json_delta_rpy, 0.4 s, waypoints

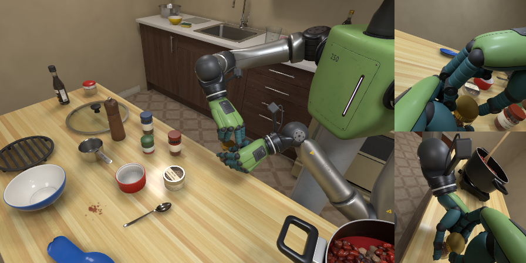R 473 42 142, 3 3 -100, -36 93 1, 33, tips 15 22 124, 24 70 125, 6 70 125, -10 43 56, -22 42 51. L 492 42 97, 61 -61 -51, -71 -71 1, 20, tips 15 -12 124, 17 -50 125, 6 -45 63, -10 -43 56, -22 -42 51. Camera 694 518 581, -20 -76 -61, -97 23 2

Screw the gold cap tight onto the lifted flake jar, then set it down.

{"right": {"position": {"x": 0.0, "y": 0.0, "z": -1.0}, "rotation": {"roll": -0.1, "pitch": 0.6, "yaw": -15.9}, "grip": 0.19, "thumb": {"thumb_x": 1.3, "thumb_y": 12.6, "thumb_z": -2.6}, "index": {"index_x": -1.0, "index_y": -7.1, "index_z": -1.1}, "middle": {"middle_x": -0.1, "middle_y": -4.4, "middle_z": -1.3}, "ring": {"ring_x": -0.4, "ring_y": -0.5, "ring_z": -0.4}, "little": {"little_x": 0.4, "little_y": 0.0, "little_z": -0.1}}, "left": {"position": {"x": 0.0, "y": 0.0, "z": 0.9}, "rotation": {"roll": 0.1, "pitch": 0.3, "yaw": 0.4}, "grip": 0.05, "thumb": {"thumb_x": 4.2, "thumb_y": -38.1, "thumb_z": -9.2}, "index": {"index_x": 6.8, "index_y": 33.9, "index_z": -19.9}, "middle": {"middle_x": 0.0, "middle_y": 0.1, "middle_z": 0.2}, "ring": {"ring_x": 0.7, "ring_y": -0.2, "ring_z": 0.6}, "little": {"little_x": 0.4, "little_y": 0.0, "little_z": 0.0}}}
